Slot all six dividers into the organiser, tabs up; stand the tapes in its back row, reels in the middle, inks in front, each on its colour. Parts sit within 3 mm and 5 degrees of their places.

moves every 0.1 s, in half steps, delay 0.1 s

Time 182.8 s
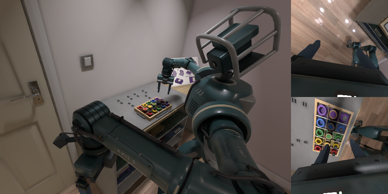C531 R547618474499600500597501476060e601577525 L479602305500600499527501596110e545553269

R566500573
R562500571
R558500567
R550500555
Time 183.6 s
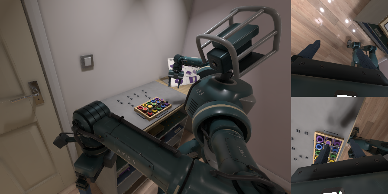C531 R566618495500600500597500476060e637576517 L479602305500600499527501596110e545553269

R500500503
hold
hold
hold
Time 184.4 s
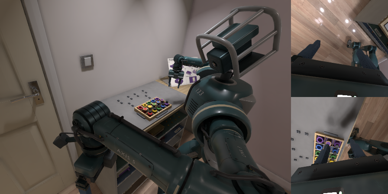C531 R566618496500600500597500476060e637576517 L479602305500600499527501596110e545553269

hold
hold
hold
hold
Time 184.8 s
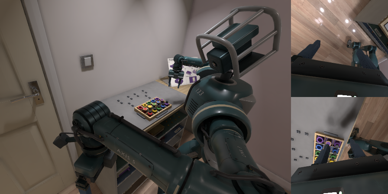C531 R566618496500600500597500476060e637576517 L479602305500600499527501596110e545553269

done
